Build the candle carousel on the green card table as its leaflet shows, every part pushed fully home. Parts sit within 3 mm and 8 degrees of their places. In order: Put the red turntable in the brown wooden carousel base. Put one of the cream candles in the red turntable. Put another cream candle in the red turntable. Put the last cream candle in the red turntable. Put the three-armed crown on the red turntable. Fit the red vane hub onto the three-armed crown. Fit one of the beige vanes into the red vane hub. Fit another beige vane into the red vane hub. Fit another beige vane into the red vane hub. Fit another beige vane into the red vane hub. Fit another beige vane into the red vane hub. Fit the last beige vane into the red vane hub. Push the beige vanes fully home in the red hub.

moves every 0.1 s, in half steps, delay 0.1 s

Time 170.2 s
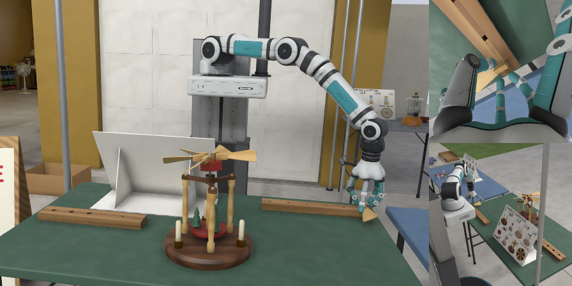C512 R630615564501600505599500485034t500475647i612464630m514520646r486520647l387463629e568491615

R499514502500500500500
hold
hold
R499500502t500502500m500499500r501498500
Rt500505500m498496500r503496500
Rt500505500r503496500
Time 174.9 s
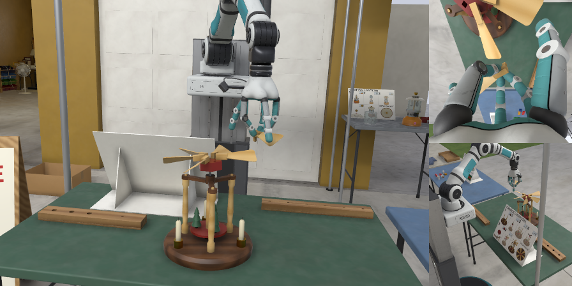C512 R526545510501600501588499547009t500488646i589471645m507511646r493510646l400468640e512441602

R400510451499488502500m498489494r503488493
R412530459498492499500
R443544474498496499500
R474544488499498502500
R494528498
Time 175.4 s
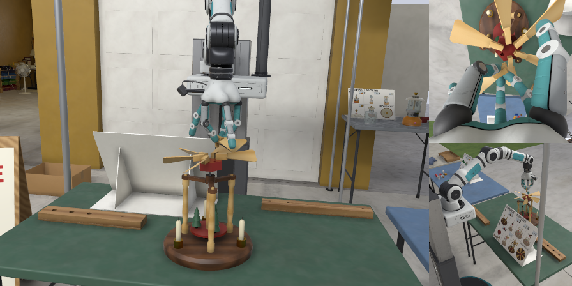C512 R502549498501600501583499555009t500488646i589471645m508510645r493510646l400468640e502453594

hold
hold
hold
Rt500515490r502488494
hold
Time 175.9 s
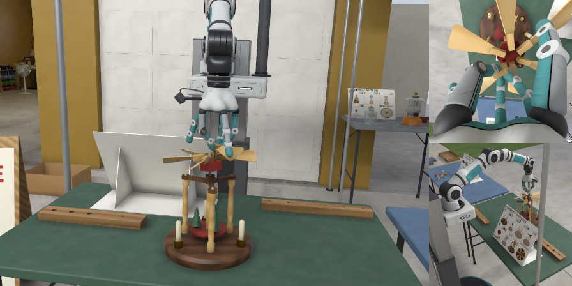C512 R501553497500600500583500556009t500488646i589471645m508510645r493510646l400468640e501455593

R501500503
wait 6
Rm499489495r502488494
hold
R499502504498498499500
R500506507494494498500
R502510508491492499500
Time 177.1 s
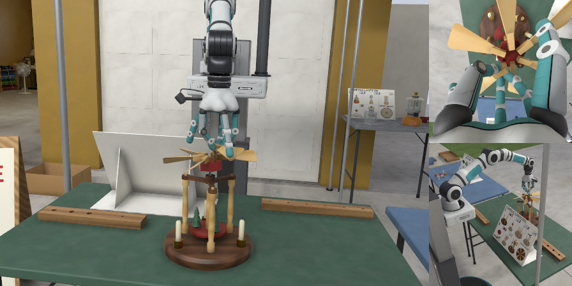C512 R501553497500600500583500556009t500488646i589471645m508510646r493510646l400468640e501455593

R500512507491492499500
R501514506493494500500
R501512503
R501512503
R499514502
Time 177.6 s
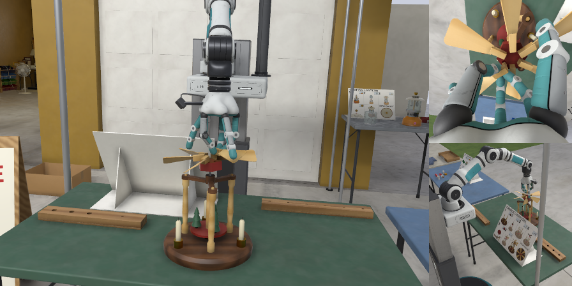C512 R502556498501600494579503561009t500488646i589471645m508510646r493510646l400468640e502451595

R499510502t500516490r501488494
hold
hold
R501504503
R501506503
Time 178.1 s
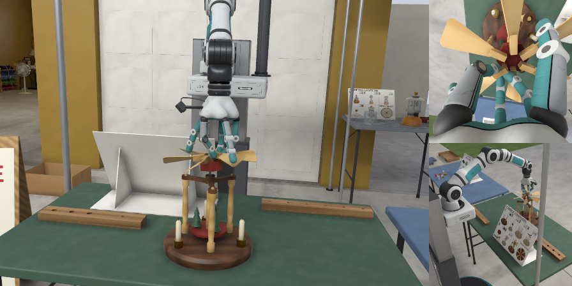C512 R502558498501600494579503561009t500488646i589471645m508510646r493510646l400468640e502452594

hold
R498502503
hold
hold
hold
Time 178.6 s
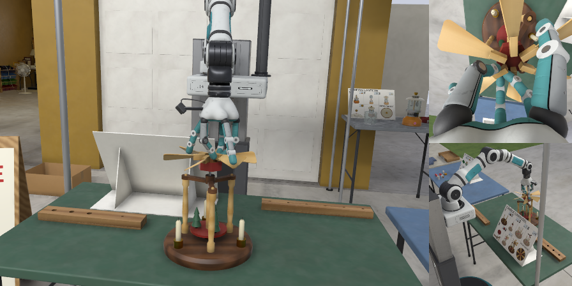C512 R502559498501600494579503561009t500488646i589471645m508510645r493510646l400468640e502453594

Rt500512492m498492496r502492496
Rt500504498m500497499r500497499
Rt500499500m501500500r499500500
Rm501501500r499501500
hold
Rt500500499m502501500r499501500
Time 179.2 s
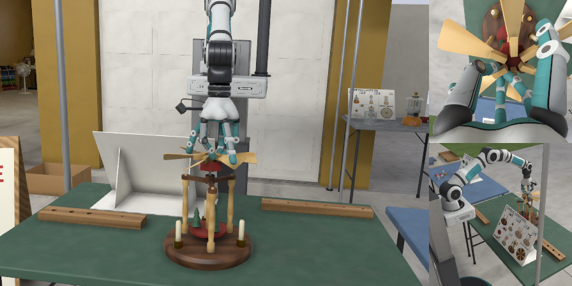C512 R502559498501600494579503561012t500485647i589471645m508511645r492512646l400468640e502453594

Rt500498499m503503500r498502499
hold
Rm503503501r498501500
hold
Rm503503502
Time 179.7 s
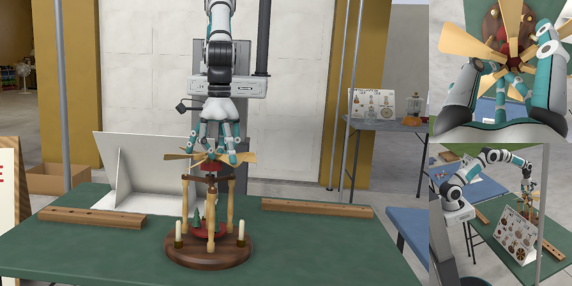C512 R502559498501600494579503561016t500484646i589471645m509512644r490514646l400468640e502453594

hold
Rm503503502
R499498502
R499488502m504503502r500499500
R499478504t500498500m505504502r499501500
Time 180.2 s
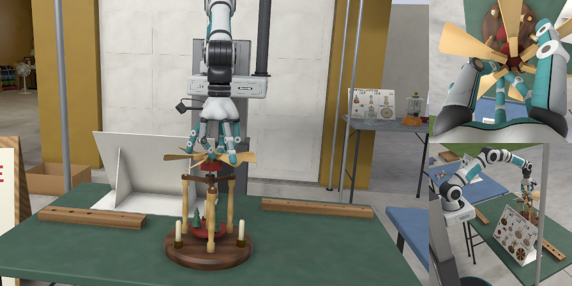C512 R502558498501600494579503561018t500484646i589471645m510514646r490514646l400468640e502452594

R498474506501508498500m503503501
R497476505501520498500t500498501i507498496m500501500l496499497
R493486507501540498500i513496492m498499500r499501500l492497494
R490494512504560498500t500499501i513496492l492497494
R487500516507572497500t500499500i513496491r500501500l495498496
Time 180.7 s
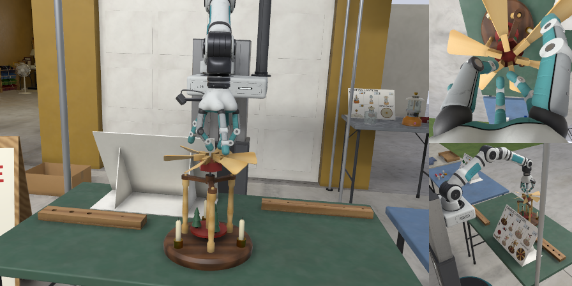C512 R501554499501600495591501541023t500481646i597468641m512516647r489515646l397466638e501450596

R487500516506576499500i510497493l496499496
R488500514504574498500i508497494l495499495
R490500512504568498500i506498495m500501500l494498495
R490500512504554501500
R493500510502536501500
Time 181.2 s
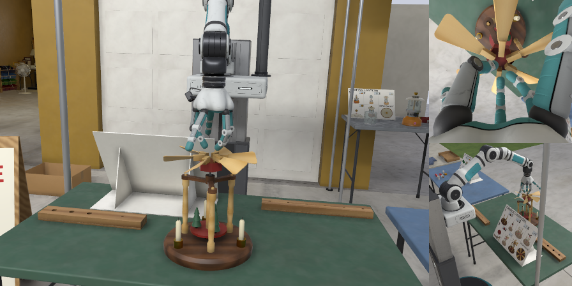C512 R498554503501600499597499476023t500480646i611464631m511516647r489516646l389464630e500449596

R497500505500518500500
R498500503500506500500
hold
R501500503
hold
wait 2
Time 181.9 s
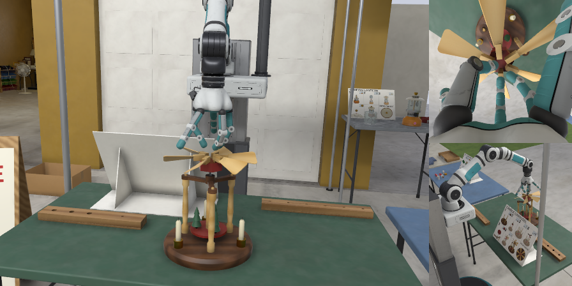C512 R498553503500600500593500464023t500480646i612464630m511516647r489516646l387463629e500448596

R502506501501500498500
R502512501
R500514500
R499512502
R499510502
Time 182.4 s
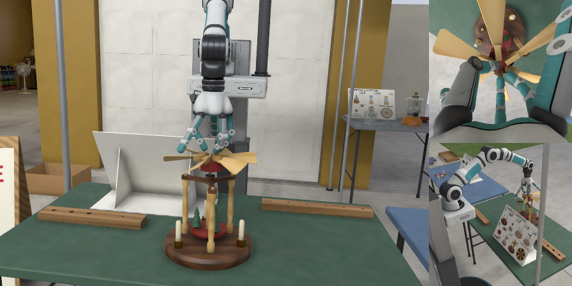C512 R498556503501600500593500464024t500480646i612464630m511516647r489516646l387463629e500450595

R499510502
R501508503
R499508504
R499506504498502499500
R498504503500506500500t500499501r499501501
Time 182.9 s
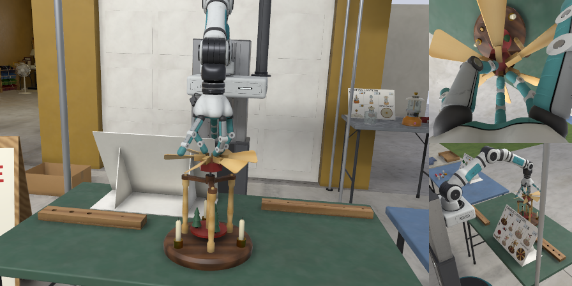C512 R498558503501600500593499464023t500481646i612464630m511516646r489516646l387463629e500451595

R498504503500510500500
R501504503500510500500m501500501
hold
hold
hold
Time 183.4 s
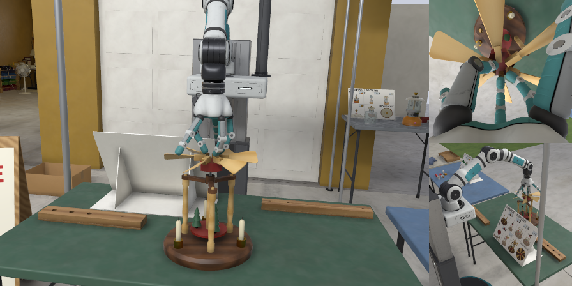C512 R498557503501600500591499458023t500481646i612464630m512516647r489516647l387463629e500451595

Rm501501500
Rt500498501
hold
R498504503500502500500
hold
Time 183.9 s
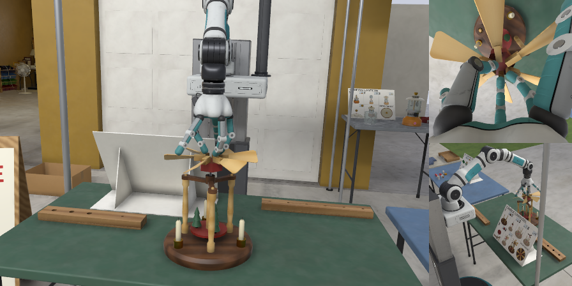C512 R498557503501600500590499457023t500480647i612464630m512516646r489516647l387463629e500451595

R499504504502502501500
hold
R501502503r499501501
hold
R498500503m500501501
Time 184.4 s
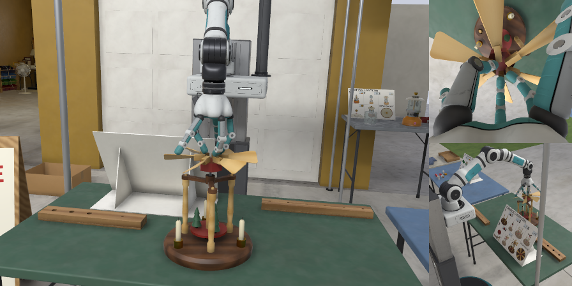C512 R498557503500600500590500457024t500480647i612464630m512516646r488516647l387463629e500451595

hold
Rr499501500
R501496503t500499500
R501492503m500500499
R499482502t500501500r500499500
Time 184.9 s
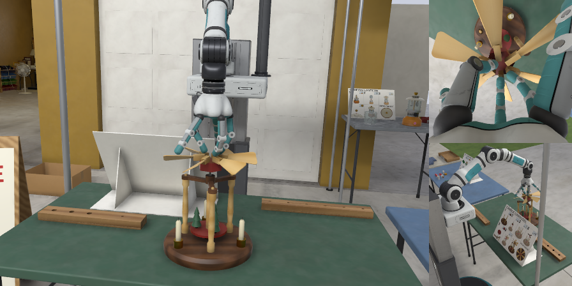C512 R498557503500600500590500457026t500479647i612464630m512517647r488517647l387463629e500451595

R499474502
R499470502
R498470503
R497470505
R495466504
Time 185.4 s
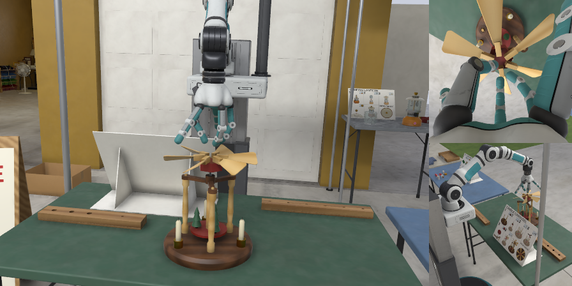C512 R498550503500600500590500456024t500480647i612464630m512516646r488516647l387463629e500448597

R496472502
R498486503
hold
hold
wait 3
R499486504498500499500t500498500m501501501r499502500
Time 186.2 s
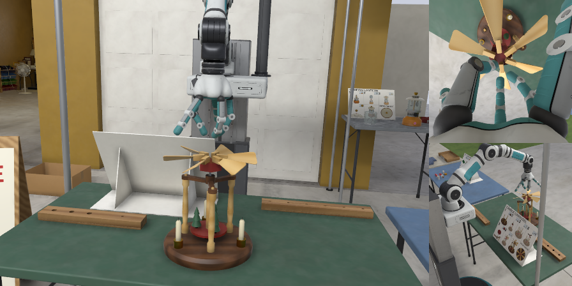C512 R497545503500600500590500456024t500480647i612464629m512516646r488516647l387463629e500445598

R500472512496500499500t500494500m503504501r497505500
R500464533488500500500t500491499m505507500r495507499
R502466556480500501500t500490500m506509500r494509500
R502468570474500500500t500490500m507509500r493509500
R502478578471500500500t500489500m507510500r493510500
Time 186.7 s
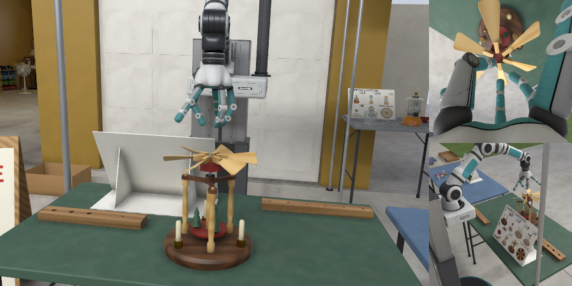C512 R498537511500599489590495457044t500469647i612464629m517524647r482524646l387463629e500427612

R500486581470500502500t500489500m507509500r493510500
R501490589468500501500m505507500
R501490594467500500500
R501492579471500500500r499501500
R500496555480500501500
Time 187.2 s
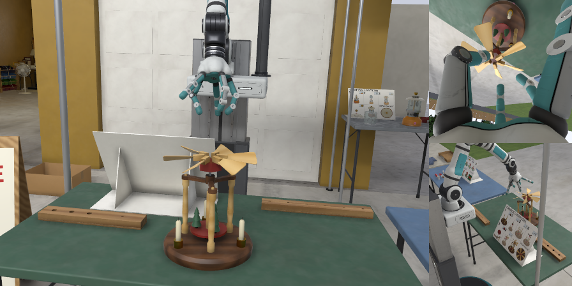C512 R498533531500592462590484460069t500457647i612464629m525534647r475535647l387463629e501412634

R500500529490502501500
R500500512
hold
hold
hold
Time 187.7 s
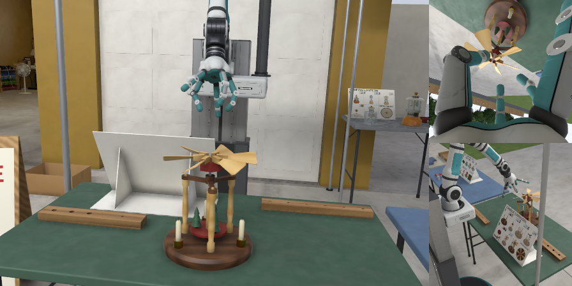C512 R498532538499588453590480461070t500457647i612464629m525535647r475535647l387463629e501408643

hold
hold
R500502500
hold
R497502501
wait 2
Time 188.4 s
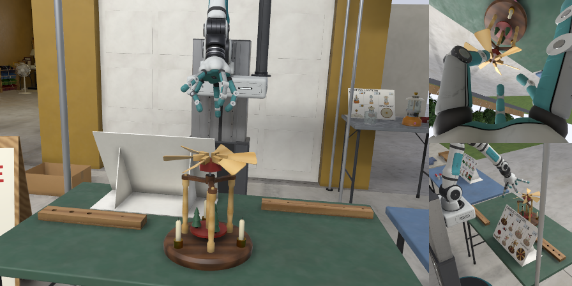C512 R498533538499588453590480461070t500457647i612464629m525535647r475535647l387463629e501408642

hold
hold
hold
hold
hold
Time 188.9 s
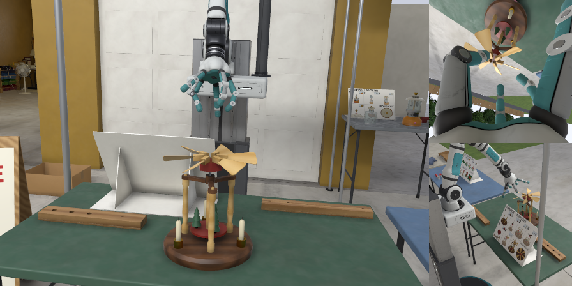C512 R498533538499588453590480461070t500457647i612464629m525535647r475535647l387463629e501408642

hold
hold
hold
hold
hold
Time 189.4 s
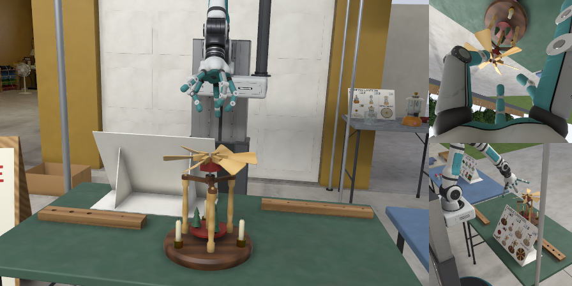C512 R498533538499588453590480461070t500457647i612464629m525535647r475535647l387463629e501408642

done
